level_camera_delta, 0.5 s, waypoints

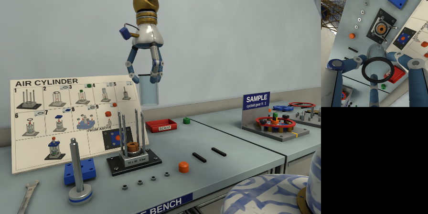R -34 21 545, -1 100 0, -43 0 90, 51, tips 0 -26 146, 32 18 147, -33 18 146. Base. Camera 1126, -1 20 98, 100 4 0

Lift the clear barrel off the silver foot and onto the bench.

R548566533500500500486t500511496i483491495m518491494 B500500500
